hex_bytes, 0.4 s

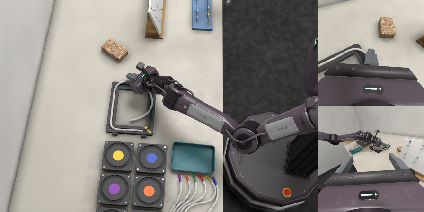R 259 1247 1085, -53 15 -83, -82 17 55, 110. L -67 1423 824, -60 61 51, 64 -1 77, 0. Camera 1467, 3 90 44, 100 -3 0

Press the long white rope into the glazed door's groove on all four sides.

8008008008008008000007C47F48E772B8198B7FF9
